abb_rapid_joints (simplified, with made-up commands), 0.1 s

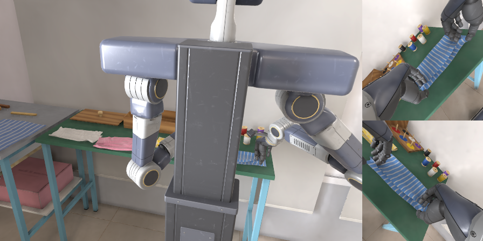R joints 83 47 -115 115 23 -58 33, 412 -184 29, 0 0 -100, 97 26 0, 16, tips 15 31 125, 21 62 125, 4 62 126, -13 63 121, -28 64 110. L joints -18 1 -20 109 -14 -75 22, 395 6 29, 1 0 -100, -97 26 0, 17, tips 15 -31 124, 21 -63 126, 4 -62 125, -13 -63 122, -27 -65 109. Torso joints 596. Base. Camera -630 -47 631, 90 19 -40, 22 -97 4
T_ROB_R: MoveAbsJ [83.1,47.2,-115.1,115.3,22.5,-57.9,32.6], v10, fine, tool0;
T_ROB_R: g_MoveTo 16.3;
T_ROB_R: Set_thumb [14.7,30.8,124.6];
T_ROB_R: Set_index [20.8,62.0,125.2];
T_ROB_R: Set_middle [3.8,62.2,125.5];
T_ROB_R: Set_ring [-12.5,62.9,121.4];
T_ROB_R: Set_little [-27.5,64.3,109.6];
T_ROB_L: MoveAbsJ [-18.1,1.0,-19.7,108.7,-13.8,-75.0,22.1], v10, fine, tool0;
T_ROB_L: g_MoveTo 16.7;
T_ROB_L: Set_thumb [14.8,-30.9,124.5];
T_ROB_L: Set_index [20.6,-62.9,125.7];
T_ROB_L: Set_middle [3.9,-62.5,125.1];
T_ROB_L: Set_ring [-12.7,-63.1,121.7];
T_ROB_L: Set_little [-27.1,-65.1,108.9];
Set_torso [596.2];
Set_base [0.0,0.0,0.0];

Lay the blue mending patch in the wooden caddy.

T_ROB_R: MoveAbsJ [82.4,48.0,-113.3,117.1,24.0,-60.0,32.6], v80, fine, tool0;
T_ROB_R: g_MoveTo 16.1;
T_ROB_R: Set_thumb [14.7,31.0,124.6];
T_ROB_R: Set_index [20.7,62.6,125.4];
T_ROB_R: Set_middle [3.8,62.4,125.6];
T_ROB_R: Set_ring [-12.8,62.3,121.7];
T_ROB_R: Set_little [-27.3,63.8,109.3];
T_ROB_L: MoveAbsJ [-18.3,2.2,-19.8,110.3,-13.4,-77.8,21.7], v80, fine, tool0;
T_ROB_L: g_MoveTo 16.6;
T_ROB_L: Set_thumb [15.0,-31.8,125.0];
T_ROB_L: Set_index [20.6,-62.7,125.7];
T_ROB_L: Set_middle [4.1,-63.0,124.8];
T_ROB_L: Set_ring [-12.7,-63.2,121.7];
T_ROB_L: Set_little [-27.8,-65.4,109.4];
